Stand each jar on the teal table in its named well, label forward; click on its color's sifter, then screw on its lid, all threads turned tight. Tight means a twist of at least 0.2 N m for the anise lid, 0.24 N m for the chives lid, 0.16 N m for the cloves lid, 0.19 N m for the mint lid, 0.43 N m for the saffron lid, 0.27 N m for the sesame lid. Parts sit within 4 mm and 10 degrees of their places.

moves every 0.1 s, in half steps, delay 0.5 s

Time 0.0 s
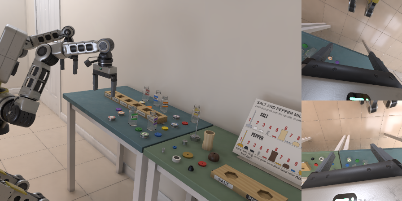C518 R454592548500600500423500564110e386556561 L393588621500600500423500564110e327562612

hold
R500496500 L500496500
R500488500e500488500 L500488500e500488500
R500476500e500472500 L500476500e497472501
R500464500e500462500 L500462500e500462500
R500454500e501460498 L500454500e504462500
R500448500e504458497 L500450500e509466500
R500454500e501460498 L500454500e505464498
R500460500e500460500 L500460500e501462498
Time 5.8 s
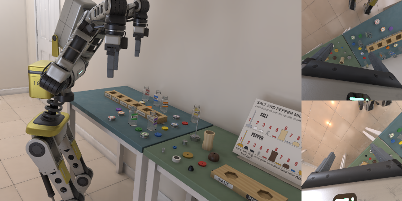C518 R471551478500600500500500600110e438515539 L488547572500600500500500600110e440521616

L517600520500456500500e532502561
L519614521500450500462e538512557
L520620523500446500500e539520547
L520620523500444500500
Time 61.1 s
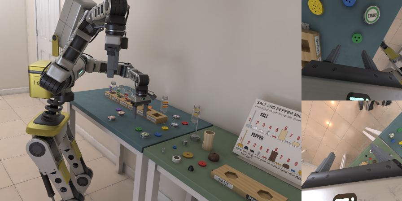C518 R471551478500600500500500600110e438514539 L498643602500600500424500435064e471592668

L500502500
hold
hold
hold
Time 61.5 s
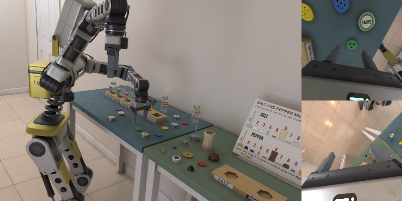C518 R471551478500600500500500600110e438514539 L498647599500600500424500435064e471593666

L500510500
L500522500
L501532498
L501538498
L500536500
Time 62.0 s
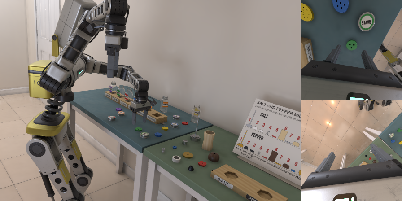C518 R471551478500600500500500600110e438514539 L498648599500600500424500435064e471594666

L500526500
L500512500
hold
hold
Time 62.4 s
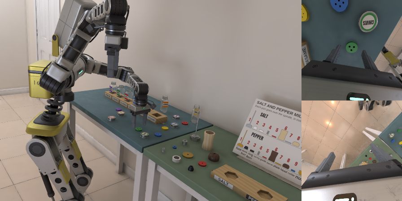C518 R471551478500600500500500600110e438514539 L498654598500600500424500435064e471597665

L500500500500500500464
hold
hold
hold
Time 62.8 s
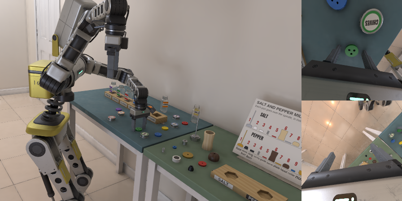C518 R471551478500600500500500600110e438514539 L498658598500600500424500435064e470598665

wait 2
L499486502
L496472512
L487458538502500501500
L479452568504500504500
L471452593504500504500
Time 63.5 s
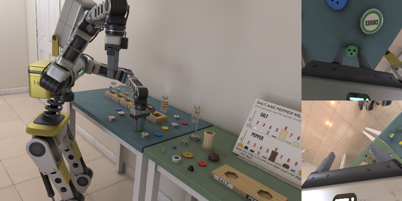C518 R471551478500600500500500600110e438514539 L498658598500600500424500435039e470598665

L466458608506500505500
L463460614506500505500
L463460614506500505500
L463460614506500505500
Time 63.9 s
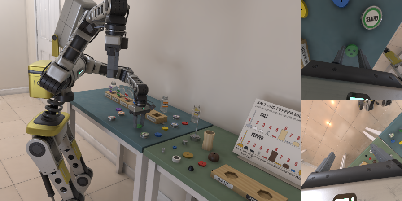C518 R471551478500600500500500600110e438514539 L496651604500600501424500435039e468594673

L463458614505500507500
L463458614505500507500
L465460614506502505500
L465462614508502506500
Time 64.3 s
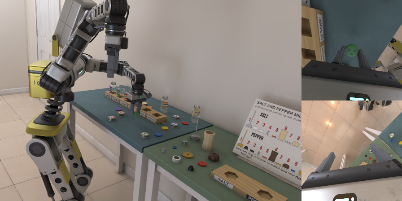C518 R471551478500600500500500600110e438514539 L488641628497600505424500435039e457588693

L465462614508500506500
L463464614506500505500
L464468616506500505500
L463476618506500505500
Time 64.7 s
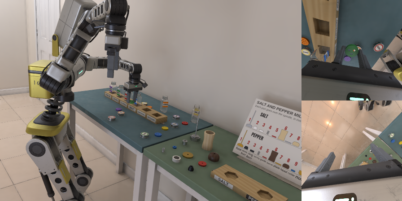C518 R471551478500600500500500600110e438514539 L480632653493599509424500436039e439583708

L463482618506500505500
L465488614506500505500
L466494608506500505500
L472504587507500504500
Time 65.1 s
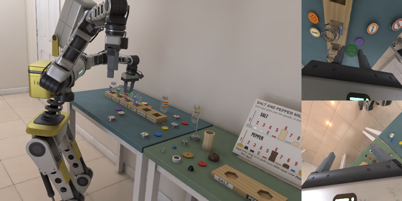C518 R471551478500600500500500600110e438514539 L472624679489599513423500436039e420579716

L481514560
L490516533
L495516515502500501500
L498512504
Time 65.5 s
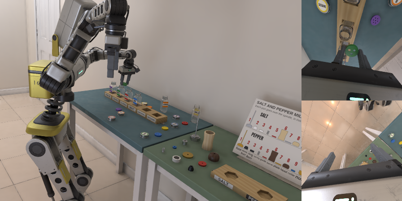C518 R471551478500600500500500600110e438514539 L464620704485597517423499436039e403578718

L502506501
hold
L500502500
hold
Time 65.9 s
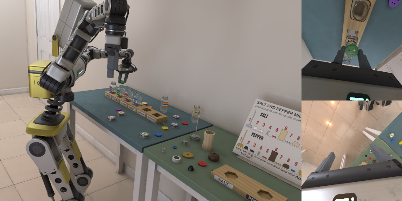C518 R471551478500600500500500600110e438514539 L460623716484597520423500436039e398577718

hold
hold
L501508498
L501516498
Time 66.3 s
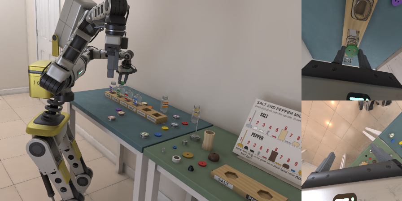C518 R471551478500600500500500600110e438514539 L460624717483597520423500436039e398577718

L500514500
L499508502
L495504506
L494502508498500499500
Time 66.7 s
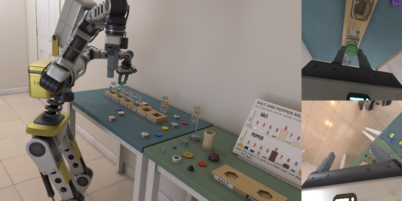C518 R471551478500600500500500600110e438514539 L460625716483597520423500436039e398577718

L497502505489500490500e476504499
L499504502478500482500
L499506502475500478500
L500506500477500479500
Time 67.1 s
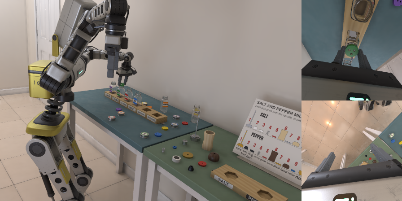C518 R471551478500600500500500600110e438514539 L460627717483597520423500436039e398577718

L502504496484500487500
L504502496
hold
L500502500
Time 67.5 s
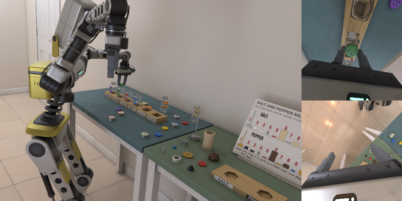C518 R471551478500600500500500600110e438515539 L459628718494600507423500436039e390577717

hold
hold
L500508500
L500516500
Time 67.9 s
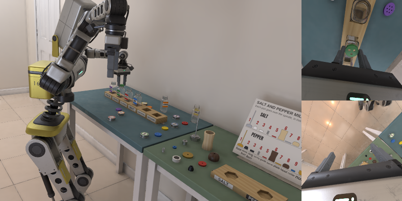C518 R471551478500600500500500600110e438515539 L460629717500600500423500436039e388576717

L500522500
L498530499
L498536499
L500536500
L500534500
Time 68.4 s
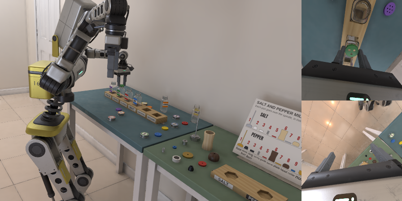C518 R471551478500600500500500600110e438515539 L460629717500600500423500436039e388576717

L500530500
L498516499
L498502499
Re500498500 L498490499e502508501
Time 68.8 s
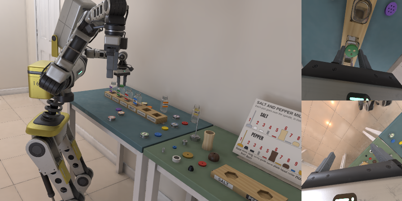C518 R471551477500600500500500600110e438515539 L460630717501600501424501436039e387576717

L498480499
L501480498
L501490498
hold
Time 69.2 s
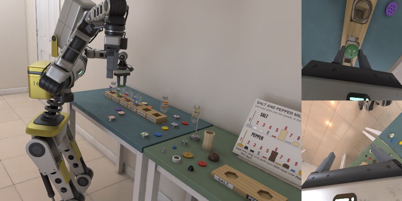C518 R471551478500600500500500600110e438515539 L460630717501600500423501436039e387576717

hold
hold
L500510500
L500520500
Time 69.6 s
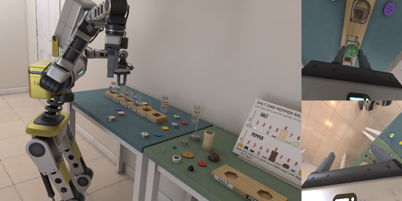C518 R471551478500600500500500600110e438515539 L460627717500600500423500436039e388577717

L498516499
L498508499500500500518
hold
L500500500
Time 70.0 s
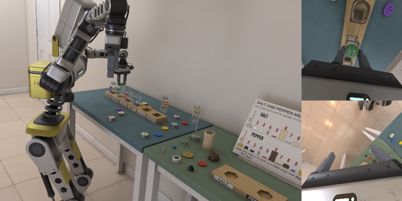C518 R471551478500600500500500600110e438515539 L460628717500600500423500436039e388577717

hold
L502498501
L500486500
L500470496
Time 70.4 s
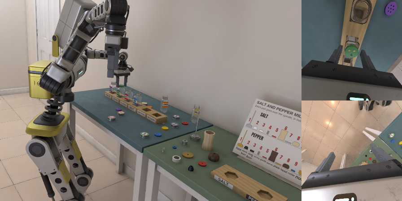C518 R471551478500600500500500600110e438515539 L460630717500600500423500436057e387577717

L501450480
L501438458
L503454423
L505480393500500500509
L505500379
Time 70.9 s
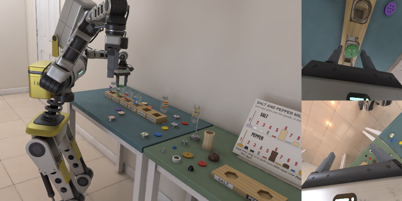C518 R471551478500600500500500600110e438515539 L460628717500600500423500436057e388577717

L503512378
L503528387
L505548402
L504578430
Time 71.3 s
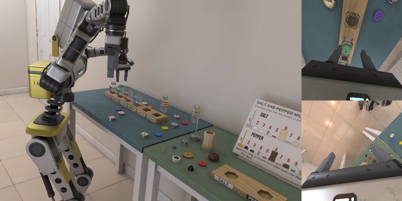C518 R471551478500600500500500600110e438515539 L460618704500600500423500436059e392577718

L502600461
L499594484
L498574495
L500548500500498500500
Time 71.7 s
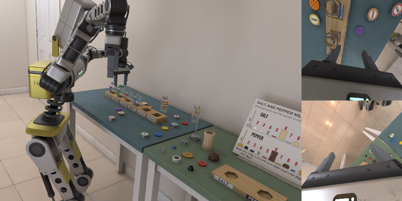C518 R471551478500600500500500600110e438515539 L461622678500600501423501436066e404578718

L500528500
L500514500
L500508500
hold
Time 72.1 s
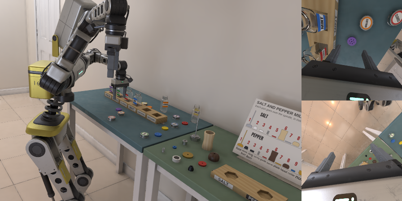C518 R471551478500600500500500600110e438515539 L461641671500600500423500436066e408580718

L500502500
hold
hold
hold
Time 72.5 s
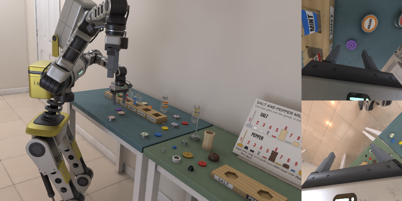C518 R471551478500600500500500600110e438515539 L461647671500600500424500435066e408581718

L500510500
L500520500
L502532501
L502540501
L500536500
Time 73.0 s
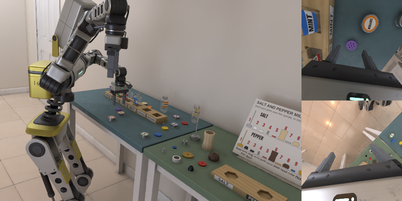C518 R471551478500600500500500600110e438515539 L461648671500600500424500435066e408581718

L500524500
L500512500
hold
hold
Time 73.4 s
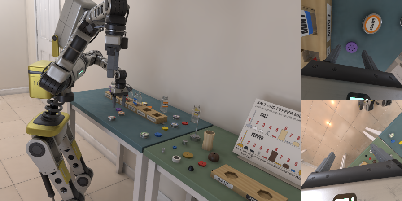C518 R471551478500600500500500600110e438515539 L461654671500600500424500435066e410582718

L500500500500500500463
hold
hold
hold
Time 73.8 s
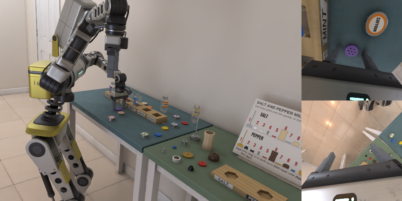C518 R471551478500600500500500600110e438515539 L461658671500600500424500435066e411583718

hold
hold
L499488502
L498472508
L495452524502500501500
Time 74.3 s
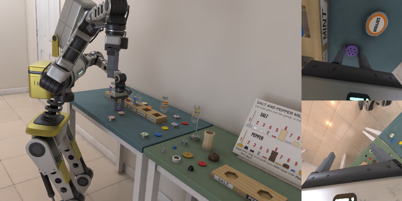C518 R471551478500600500500500600110e438515539 L461658671500600500424500435039e411583718

L488434541503500504500
L483426561506502505500
L478422579508500506500
L477424587507500508500
L475428590507500508500
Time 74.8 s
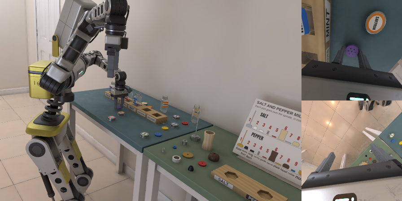C518 R471551478500600500500500600110e438515539 L461652673500600501424500435039e407581718

L475434595510500507500e456494494
L474444601510500507500
L471460606509500509500
L469474610511500510500
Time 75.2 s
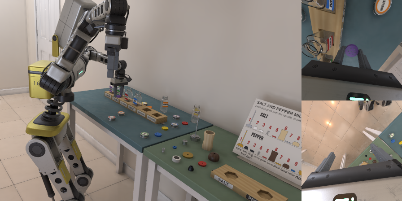C518 R471551478500600500500500600110e438515539 L456635689495600505424500436039e394575718

L471486606512502508500
L477496596510502507500
L481506573508500506500
L487514547507500504500e494504499
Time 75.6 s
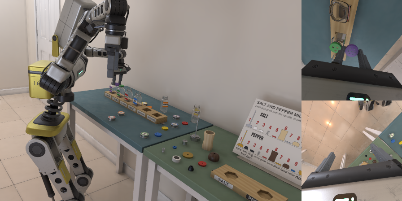C518 R471551478500600500500500600110e438515539 L450622712490599511424499436039e385573716

L495516524
L499514511
L500510504
L500506500
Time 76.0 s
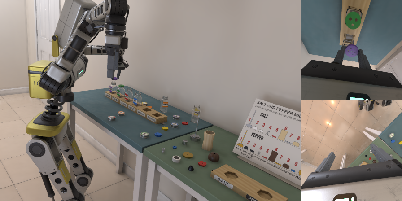C518 R471551478500600500500500600110e438515539 L445621732484597518423499436039e382571715

hold
L500502500
hold
hold
